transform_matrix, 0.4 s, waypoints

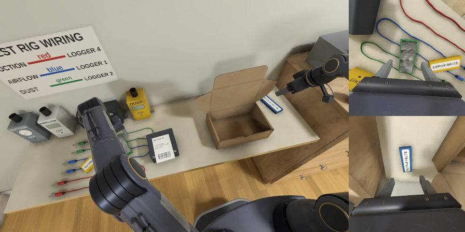R 507 -367 128, 46 6 -88, -12 99 0, 69. L 580 411 67, 0 0 -100, -30 96 0, 78. Base. Camera 160 212 692, 58 -11 -81, -31 -94 -10
right matrix: -0.877 -0.122 0.465 0.507 -0.108 0.993 0.056 -0.367 -0.468 -0.001 -0.884 0.128; gripper: 0.069
left matrix: -0.955 -0.296 0.002 0.580 -0.296 0.955 0.001 0.411 -0.002 0.001 -1.000 0.067; gripper: 0.078
base: 0.000 0.000 0.000

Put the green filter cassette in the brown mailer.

right matrix: -0.877 -0.122 0.464 0.507 -0.108 0.993 0.056 -0.367 -0.468 -0.001 -0.884 0.128
left matrix: -0.958 -0.288 0.000 0.580 -0.288 0.958 -0.007 0.412 0.002 -0.007 -1.000 0.018
